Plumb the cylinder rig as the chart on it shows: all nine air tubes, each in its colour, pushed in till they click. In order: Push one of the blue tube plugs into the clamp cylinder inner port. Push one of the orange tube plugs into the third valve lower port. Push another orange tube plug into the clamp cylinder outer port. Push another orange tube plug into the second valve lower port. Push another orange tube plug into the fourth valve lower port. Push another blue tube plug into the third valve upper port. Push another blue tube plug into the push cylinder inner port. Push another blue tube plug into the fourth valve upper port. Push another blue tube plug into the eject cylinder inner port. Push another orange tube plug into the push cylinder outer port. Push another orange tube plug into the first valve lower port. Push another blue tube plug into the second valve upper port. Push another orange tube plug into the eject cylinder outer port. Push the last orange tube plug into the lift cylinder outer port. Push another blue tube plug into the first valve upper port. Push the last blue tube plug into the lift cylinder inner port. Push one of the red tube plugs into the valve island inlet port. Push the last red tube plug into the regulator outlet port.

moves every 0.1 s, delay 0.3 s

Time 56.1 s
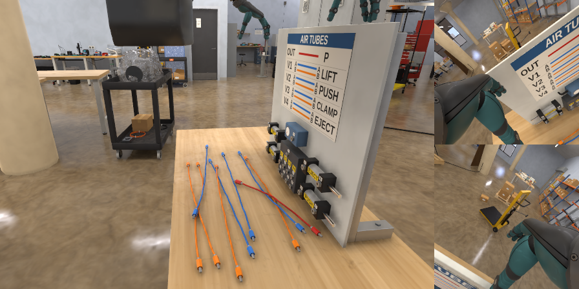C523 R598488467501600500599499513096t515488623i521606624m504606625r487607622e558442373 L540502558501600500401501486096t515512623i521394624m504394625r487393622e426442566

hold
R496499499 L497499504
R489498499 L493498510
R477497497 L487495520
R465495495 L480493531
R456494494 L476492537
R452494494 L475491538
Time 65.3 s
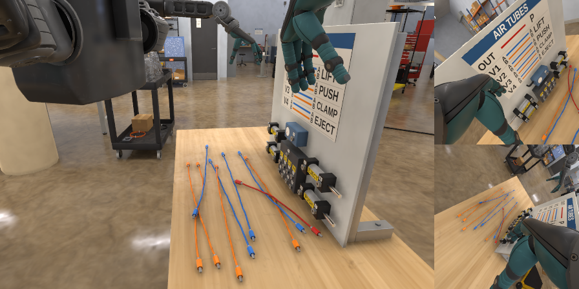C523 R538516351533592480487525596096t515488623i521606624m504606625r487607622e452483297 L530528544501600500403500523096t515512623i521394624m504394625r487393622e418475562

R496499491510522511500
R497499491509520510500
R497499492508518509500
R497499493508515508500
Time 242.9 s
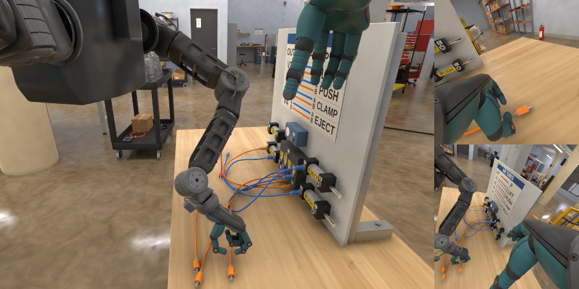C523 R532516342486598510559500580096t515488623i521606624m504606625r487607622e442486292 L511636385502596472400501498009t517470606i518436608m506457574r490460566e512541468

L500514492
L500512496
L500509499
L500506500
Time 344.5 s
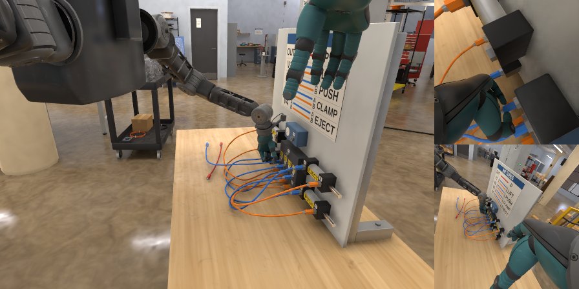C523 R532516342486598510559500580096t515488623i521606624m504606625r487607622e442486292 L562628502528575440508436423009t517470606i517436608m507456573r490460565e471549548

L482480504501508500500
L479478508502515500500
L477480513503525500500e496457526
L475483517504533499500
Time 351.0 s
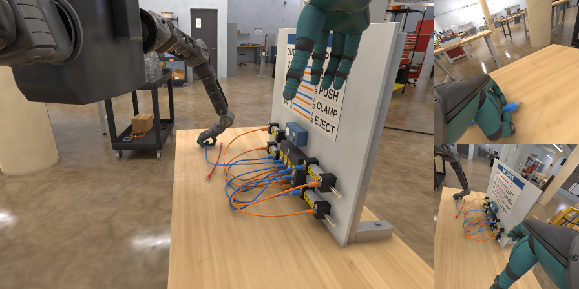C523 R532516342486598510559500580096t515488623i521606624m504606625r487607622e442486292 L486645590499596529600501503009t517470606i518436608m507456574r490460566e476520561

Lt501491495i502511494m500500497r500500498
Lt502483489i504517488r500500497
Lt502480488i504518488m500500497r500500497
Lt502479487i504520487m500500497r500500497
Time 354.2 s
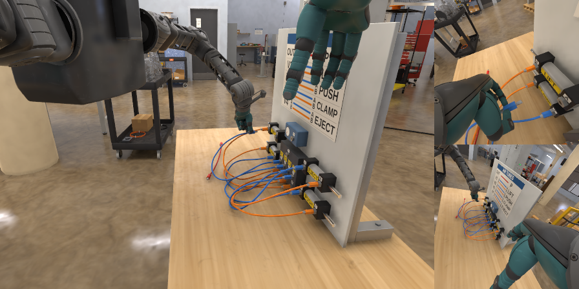C523 R532516342486599510559500580096t515488623i521606624m504606625r487607622e442486292 L538603524528594482518476405002t518466606i519442608m507455562r490456556e474507565

L515506502t502489494i499511494
L509503502t502490495i501510495
hold
hold
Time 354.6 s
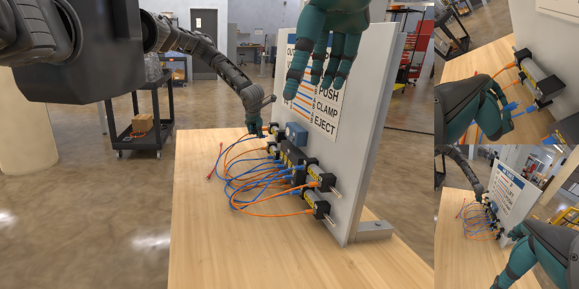C523 R532516342486598510559500580096t515488623i521606624m504606625r487607622e442486292 L549607522526594479512475404002t517466606i519442608m507455562r490456556e481512561

L500500500
hold
L503500500500501501500
L507500501499501503500
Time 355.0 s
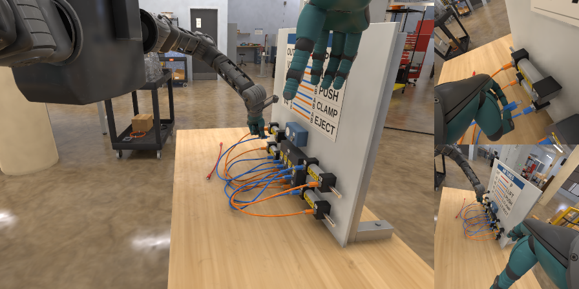C523 R532516342486598510559500580096t515488623i521606624m504606625r487607622e442486292 L550607522527594479513475404002t518466606i519442608m507455562r490456556e482513561

L510500501499501504500
L511500501499501504500
L510500500
L508500500500500501500
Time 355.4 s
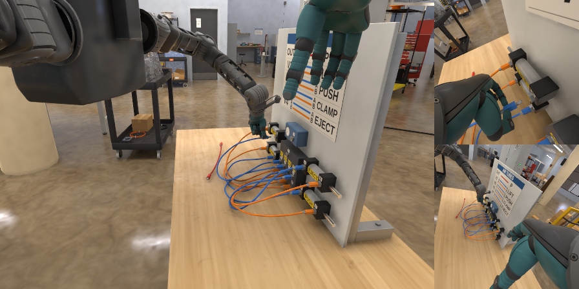C523 R532516342486598510559500580096t515488623i521606624m504606625r487607622e442487292 L552607522524595478512475404002t518466606i519442608m507455562r490456556e483513560

L506500501
L505499501
L504498501
Lt502489494i502511493
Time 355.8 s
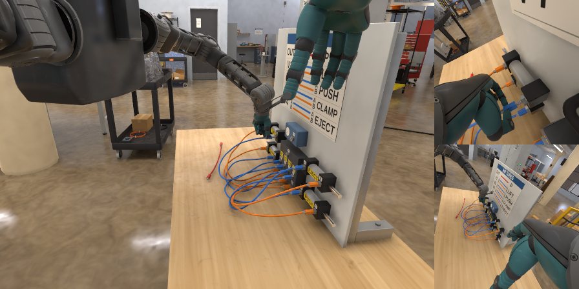C523 R532516342486598510559500580096t515488623i521606624m504606625r487607622e442487292 L556607523521595478513475404002t518466606i519442608m507455562r490456556e485515559

L502499500500500499500t502487493i502513492
Lt502485491i501515489
Lt503483490i502517488
Lt503485491i503515490
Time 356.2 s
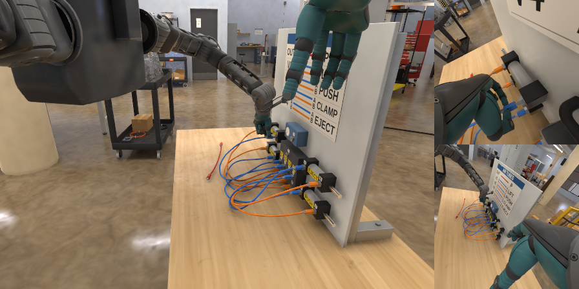C523 R531516342486598510559500580096t515488623i521606624m504606625r487607622e442487292 L556607523520595478513475404002t518466606i521442609m507455562r490456556e486515558

Lt503483490i503516489
Lt503481488i504518487
L502500501t504478486i505520485
L503499502500500499500
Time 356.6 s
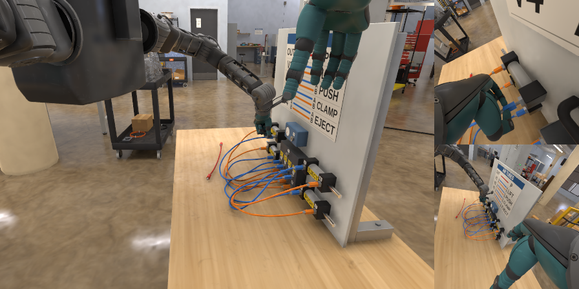C523 R531516342486598510559500580096t515488623i521606624m504606625r487607622e442486292 L557607523521595478512475404002t517466606i518442608m507455562r490456556e486515558

L506498502500500498500
L508497502500500498500
L509497502500500498500
L510496502
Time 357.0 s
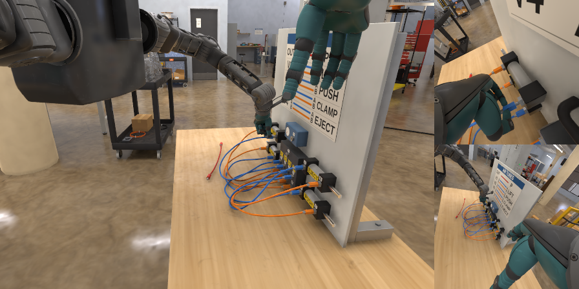C523 R531516342486598510559500580096t515488623i521606624m504606625r487607622e442487292 L557607523522595478512475404002t517466606i518442608m507455562r490456556e485515558

L512496502
L514495501500499498500
L515495502
L513495503
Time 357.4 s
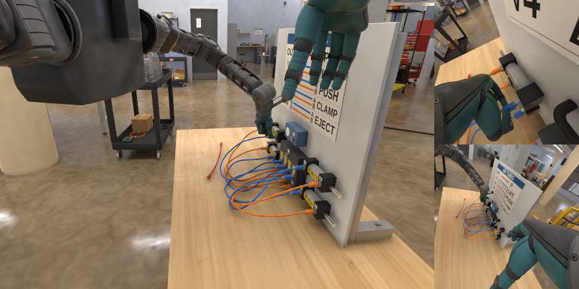C523 R531516342486598510559500580096t515488623i521606624m504606625r487607622e442487292 L558607523523595478511475404002t516466606i518442608m507455562r490456556e486515558

L513495503t505479486
L514495502
L511496502500500499500
L506498501500500500500
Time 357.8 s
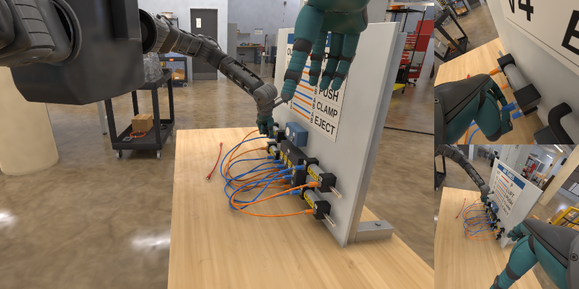C523 R531516342486598510559500580096t515488623i521606624m504606625r487607622e442487292 L560607523523595478512474404002t515465606i518442608m507455562r490456556e486515558

L502500501500501501500
L498502501500501502500
L497503500
hold
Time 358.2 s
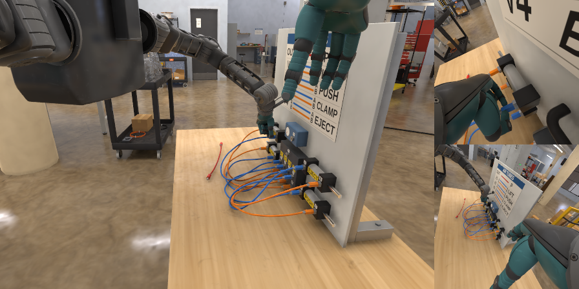C523 R531516342486598510559500580096t515488623i521606624m504606625r487607622e442486292 L560607523523595478512475404002t514465606i518442608m507455562r490456556e487516557

hold
Lt503485491i503515490
Lt501495498i501505498
Lt500501500i500499500
Lt500504501i499497500
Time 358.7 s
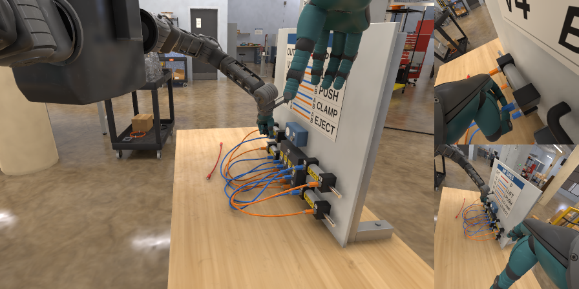C523 R532516342486598510559500580096t515488623i521606624m504606625r487607622e442487292 L560607523522595478511475404002t515466606i518442608m507455562r490456556e486516558

Lt500505501i499495500
hold
Lt500502499
Lt501500499i500498500m500501503r500501503
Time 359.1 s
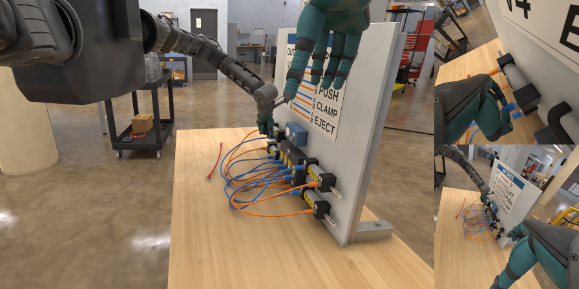C523 R532516342486598510559500580096t515488623i521606624m504606625r487607622e442487292 L560607523522595478511475404004t515467606i519441608m507455562r490456556e486516558

Lm500501506r500501505
Lt502499500m500500506r500501505
Lm500500506r500501505
Lm500500506r500501504
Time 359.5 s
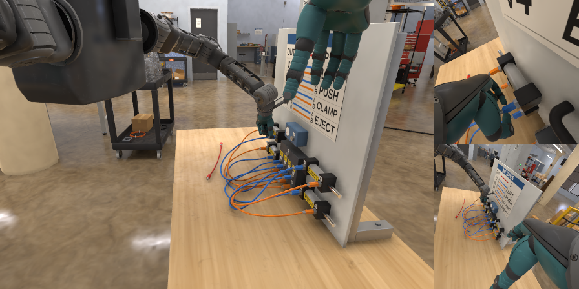C523 R532516342486598510559500580096t515488623i521606624m504606625r487607622e442487292 L559608523522595478512475404010t515471606i518437608m507456563r490457556e486516557

L499500500r500502504
L497498499
L493496499r500501502
L490490499
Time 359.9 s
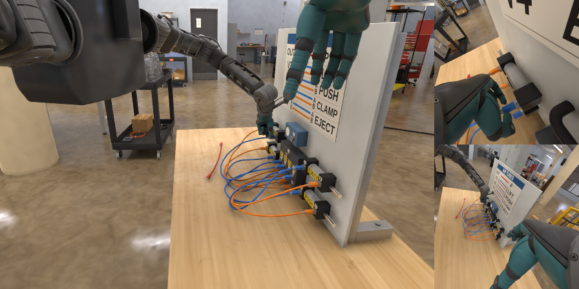C523 R532516342486598510559500580096t515488623i521606624m504606625r487607622e442487292 L559608523522595478512475404009t517470606i518436608m507456572r490458563e486516557

L486485500500499500500
L482484504500497500500
L477486509501493500500
L473493516502488500500
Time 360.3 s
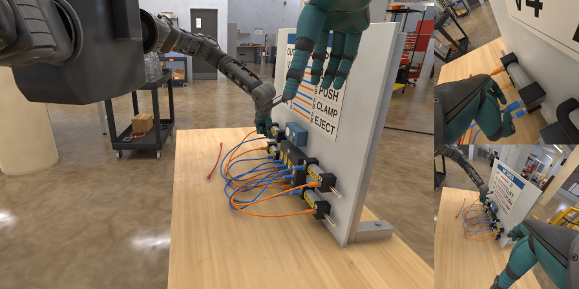C523 R532516342486598510559500580096t515488623i521606624m504606625r487607622e442487292 L557606523522595478512475404009t517470606i518436608m507456574r490460566e485514559

L470499521503485500500
L468503524504483500500
L468504525504482501500
L470505525503482501500
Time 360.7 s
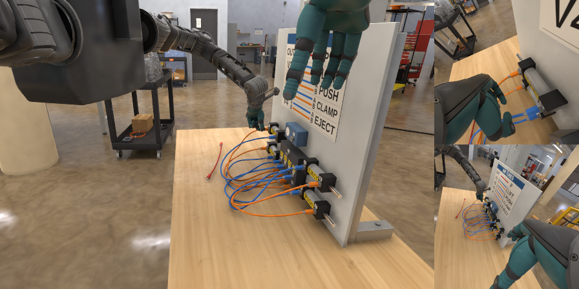C523 R532516342486598510559500580096t515488623i521606624m504606625r487607622e442487292 L547600527524595482522476405009t517470606i518436608m507456574r490460566e478509563

L474507526503482501500
L480510527504482501500
L486511527504482502500
L489512527503482502500
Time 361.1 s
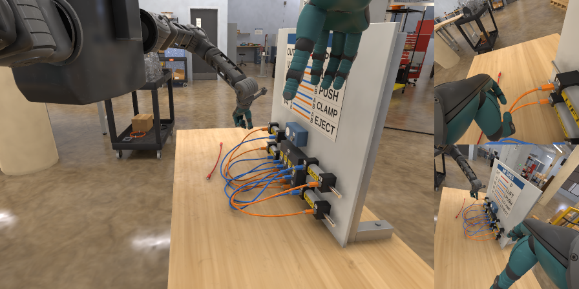C523 R532516342486598510559500580096t515488623i521606624m504606625r487607622e442487292 L534602538528596493546481413009t517470606i518436608m507456574r490460566e472505566

L490513528503482502500
L490513528503483502500
L490513527503483502500
L489514528503482502500
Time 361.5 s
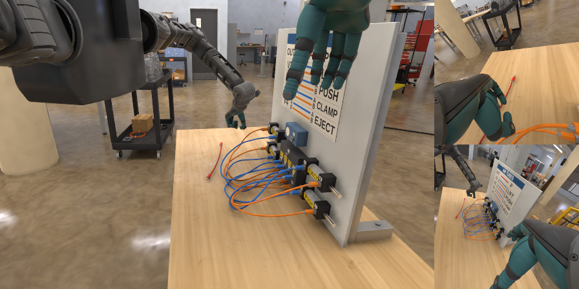C523 R532516342486598510559500580096t515488623i521606624m504606625r487607622e442487292 L526606550526596506568486428009t517470606i518436608m507456574r490460566e470504566

L488516528503482502500
L485518527503482503500
L483520526503482503500
L481521527502482503500
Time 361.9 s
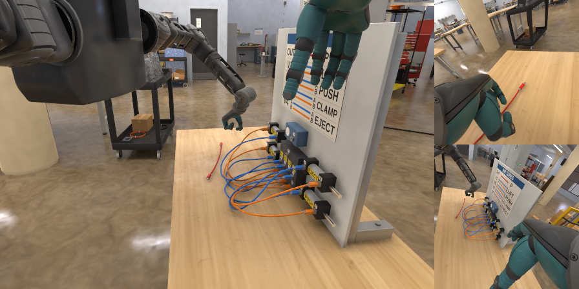C523 R532516342486598510559500580096t515488623i521606624m504606625r487607622e442487292 L521612563520597516585491448009t517470606i518436608m507456574r490460566e471506566

L480521527502483503500
L481522526502484503500
L483523523502485502500
L488524517501489501500
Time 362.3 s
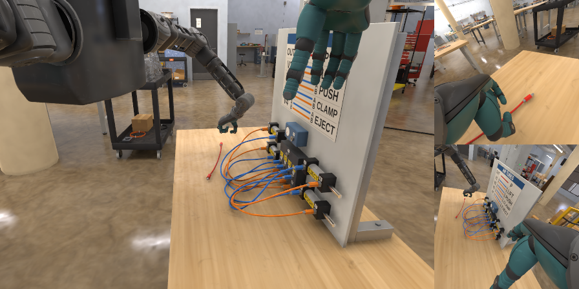C523 R532516342486598510559500580096t515488623i521606624m504606625r487607622e442487292 L514621575511596524596496473009t517470606i518436608m507456574r490460566e473510565

L492524511501493501500e512515491
L496520504e511513492
L501512501500499500500e505510495
L499506500
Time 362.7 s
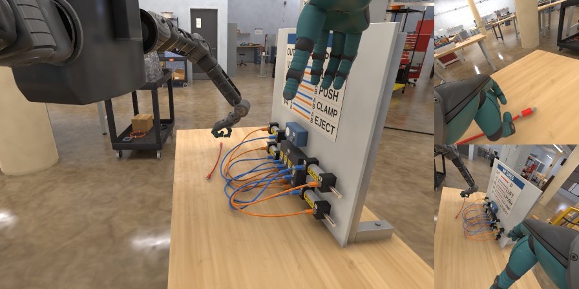C523 R532516342486598510559500580096t515488623i521606624m504606625r487607622e442487292 L506631585502596528600500494009t517470606i518436608m507456574r490460566e476516563

hold
L500500500
hold
L500501502500501500500
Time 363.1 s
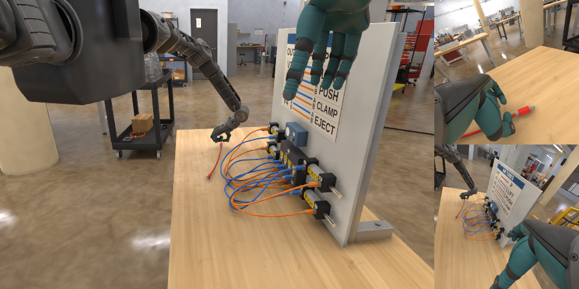C523 R531516342486598510559500580096t515488623i521606624m504606625r487607622e442486292 L505637586500596528600501497009t517470606i518436608m507456574r490460566e479520560

L501503505500502500500
L501506509500503500500
L501510513500503500500
L501512514501504500500
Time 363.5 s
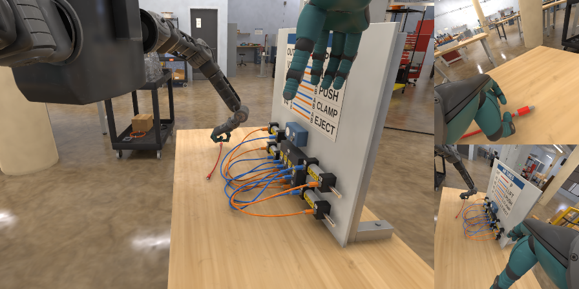C523 R532516342486598510559500580096t515488623i521606624m504606625r487607622e442486292 L505637587501596528600501496009t517470606i518436608m507456574r490460566e479521560

L501512510
L500512504
L500509501500500499500
L500506500
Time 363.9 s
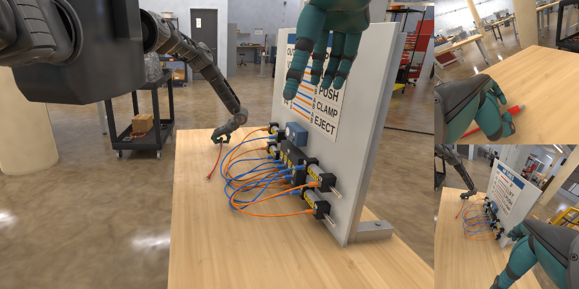C523 R532516342486598510559500580096t515488623i521606624m504606625r487607622e442486292 L506641592502596529600501491009t517470606i518436608m507456574r490460566e480524558

L500503500
hold
hold
hold
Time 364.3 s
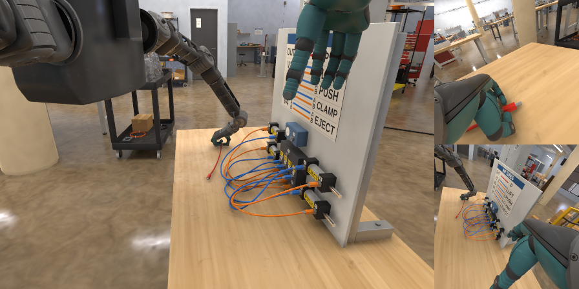C523 R532516342486598510559500580096t515488623i521606624m504606625r487607622e442486292 L506645593502596529600500491009t517470606i518436608m507456574r490460566e481528556

Lt500495500i500506499
hold
Li500505500
Lt500502500i500501500
Lt501493496i502509495m500500499r500500498
Lt502484491i503516490m500500497r500500497
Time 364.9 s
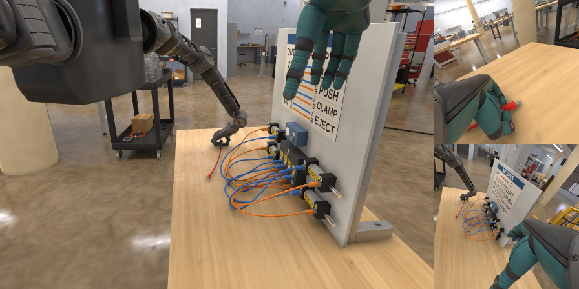C523 R532516342486598510559500580096t515488623i521606624m504606625r487607622e442486292 L506645593503596529600500491004t517467606i518439608m507456574r490460566e481528556

Lt503479487i504518487r500500497
Lm500500497r500500497
Lt503479487i503520488m500500497r500500497
Li504520487m500500497r500500497
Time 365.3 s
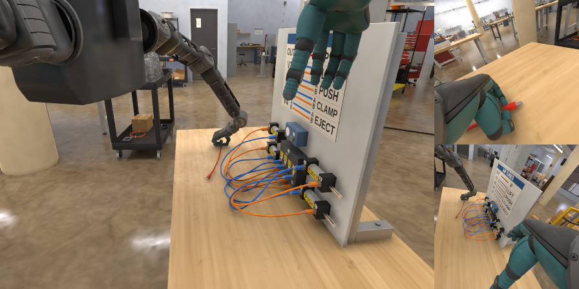C523 R532516342486598510559500580096t515488623i521606624m504606625r487607622e442486292 L506645593503596529600500491002t518466606i519442607m507456572r490460564e481528556

Lm500500497r500500497
L500500500
L500496500m500500497r500499497
L500490498
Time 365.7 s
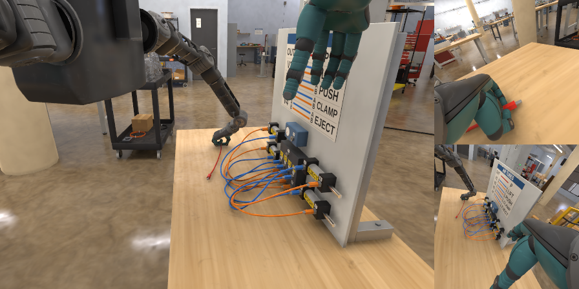C523 R532516342486598510559500580096t515488623i521606624m504606625r487607622e442486292 L506645593503596529600500491001t518465606i518441608m507456568r490460561e481528556

L501481495500502500500m500500497
L502474489500504499500m500499498r500499499
L504470479499508498500
L505468470499511497500
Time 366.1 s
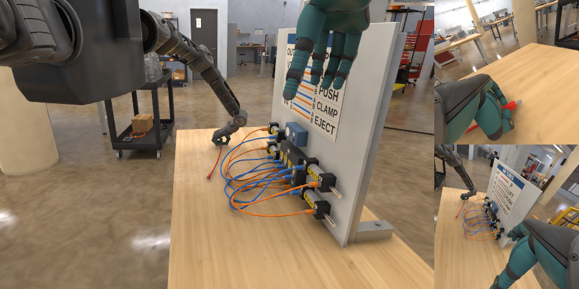C523 R532516342486598510559500580096t515488623i521606624m504606625r487607622e442486292 L506643592503596529600500491001t518465606i518441608m507456565r490459557e481526558

L506468464498513496500r500499499
L507468461498514496500
L507468460498514496500
L507469459498514496500
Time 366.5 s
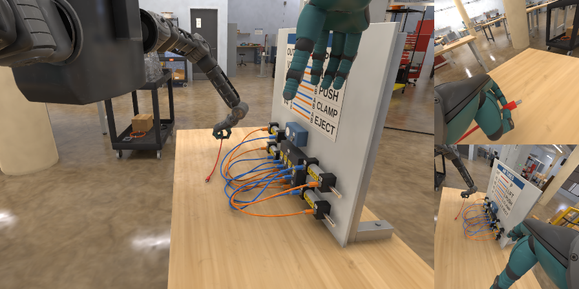C523 R532516342486598510559500580096t515488623i521606624m504606625r487607622e442486292 L507630584509596528598497479001t518465606i518441608m507455563r490458556e475514564

L506473458497515496500
L505478456497516496500
L506485453496517496500
L506490451496517496500
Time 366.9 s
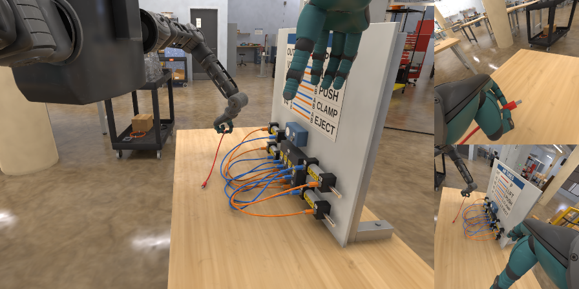C523 R532516342486598510559500580096t515488623i521606624m504606625r487607622e442486292 L511616566520595522591490459001t518465606i518441608m507455563r490457555e469504567

L506492450496518496500
L506492450495518497500
L506493450495518497500
L509494452495518497500
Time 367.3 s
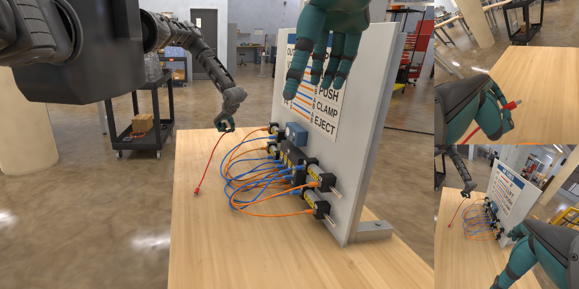C523 R532516342486598510559500580096t515488623i521606624m504606625r487607622e442486292 L514609546530595511577482439001t518465606i518441608m507455563r490457555e468502567

L513496454495517497500
L519498456495516497500
L525501459495516498500e523515488
L529503462495515498500e523516486
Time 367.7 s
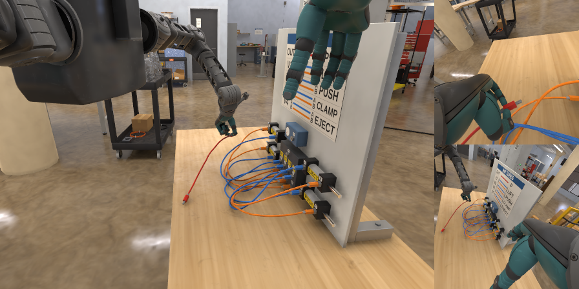C523 R532516342486598510559500580096t515488623i521606624m504606625r487607622e442486292 L517606523535593495557474422001t518465606i518441608m507455563r490457555e472507566

L531502463495515498500e521516486
L529504463495515499500
L530504465495514499500
L530504468496513499500
